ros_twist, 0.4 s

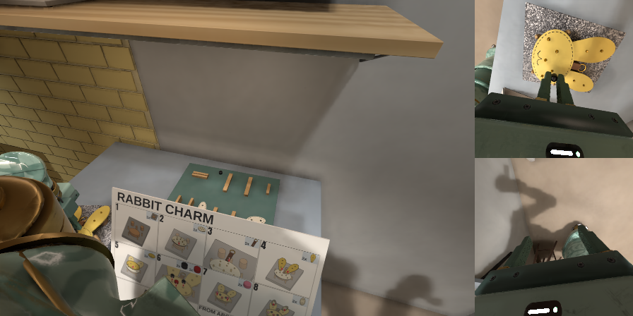R 334 -398 83, 21 1 -98, -83 -52 -18, 91. L 77 566 97, 0 -1 -100, 77 64 -1, 12. Base. Head 40 41. Camera 116 54 604, 58 48 -66, 64 -77 0

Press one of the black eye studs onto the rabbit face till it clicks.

right_twist: {linear: {x: 0.000, y: 0.000, z: 0.000}, angular: {x: 0.00, y: 0.00, z: 0.00}}
right_gripper: {position: 0.091}
left_twist: {linear: {x: -0.008, y: -0.006, z: -0.045}, angular: {x: 0.02, y: 0.01, z: 0.00}}
left_gripper: {position: 0.000}
cmd_vel: {linear: {x: 0.000, y: 0.000}, angular: {z: 0.000}}
head: {pan: 0.00, tilt: 0.00}
